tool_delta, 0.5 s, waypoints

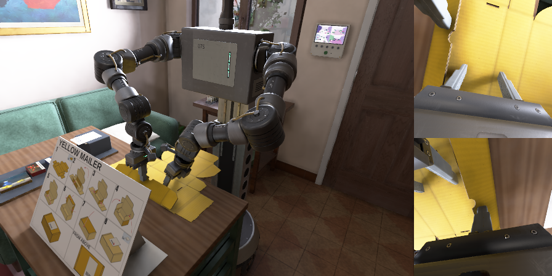R -228 586 784, 0 100 -1, -59 -1 -81, 0. L -117 611 806, -35 90 26, 59 0 80, 70. Base. Camera 629, 2 46 89, 100 -4 0

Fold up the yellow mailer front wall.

R499494516501500500500 L496499506500499499501 B500500500
